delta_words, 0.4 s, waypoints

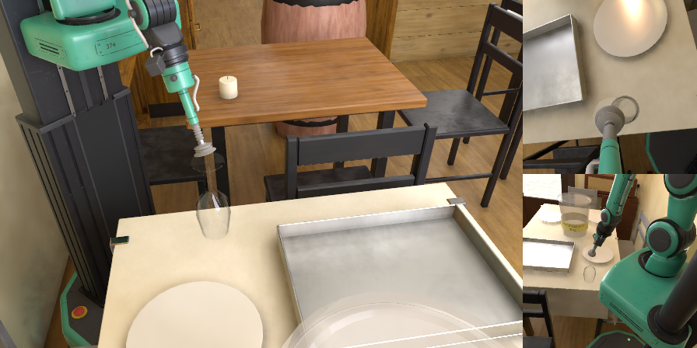R -120 475 728, 27 93 -27, -96 27 -5, 40. Camera 682, -1 59 81, 100 2 0

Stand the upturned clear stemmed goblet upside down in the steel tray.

R right 8 down 23 near 8 tipaway 0
